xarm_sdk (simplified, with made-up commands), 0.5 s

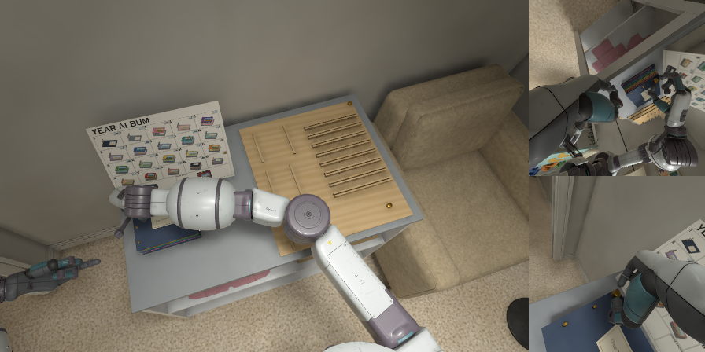R 817 431 70, 0 1 -100, 79 61 1, 15, tips 24 33 133, 26 83 135, 8 54 91. L 654 570 173, 1 -98 18, 0 18 98, 0, tips 44 -96 117, 40 -136 150, 8 -50 80. Base. Camera 341 113 1080, 42 -12 -90, -29 -96 0
right.set_servo_cartesian([817.2, 430.9, 70.1, 179.5, -0.1, 127.4])
right.set_gripper_position(104)
right.move_thumb(23.9, 33.4, 133.5)
right.move_index(25.6, 82.6, 135.3)
right.move_middle(8.5, 54.0, 90.5)
left.set_servo_cartesian([654.5, 570.4, 173.1, 79.5, 0.1, 0.7])
left.set_gripper_position(0)
left.move_thumb(44.4, -95.7, 117.2)
left.move_index(39.9, -136.5, 149.6)
left.move_middle(7.8, -50.3, 79.9)
base.move(0.0, 0.0, 0.0)

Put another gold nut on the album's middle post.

right.set_servo_cartesian([801.5, 366.3, 110.8, 179.6, -0.1, 127.6])
right.move_thumb(24.0, 33.5, 133.5)
right.move_index(25.4, 83.1, 135.4)
right.move_middle(8.5, 54.7, 92.1)
left.set_servo_cartesian([654.1, 570.3, 173.4, 79.5, 0.1, 0.7])
left.move_thumb(44.6, -96.5, 117.0)
left.move_index(39.6, -136.1, 150.0)
left.move_middle(7.8, -50.3, 79.8)
base.move(0.0, -0.1, 0.0)
